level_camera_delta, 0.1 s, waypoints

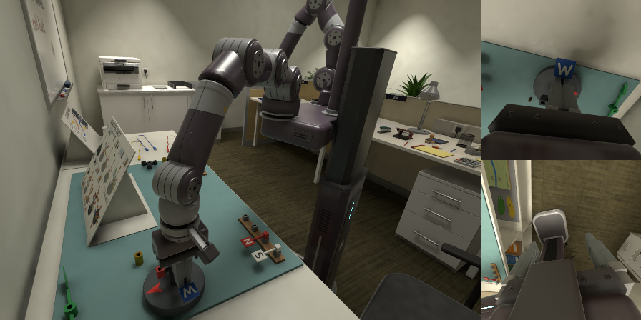R 188 235 1249, 0 100 0, 65 0 76, 94. L -91 425 362, 1 100 1, -84 1 -54, 4. Base. Camera 528, 2 39 92, 100 -6 0

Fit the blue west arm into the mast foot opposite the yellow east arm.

R500500499 L500504500500500500496 B500500500
